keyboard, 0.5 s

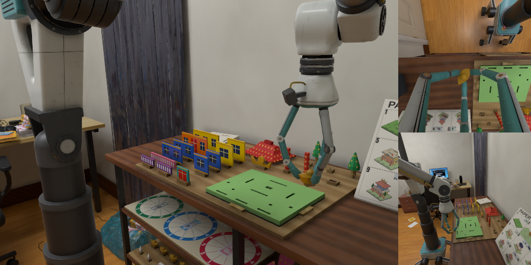R 215 259 606, 0 100 1, -18 -1 98, 27, tips 0 -19 199, 17 10 199, -18 9 199. Base. Camera 432, -1 26 97, 100 4 0

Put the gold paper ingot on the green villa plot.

> a10 f27 w7 q11 x15
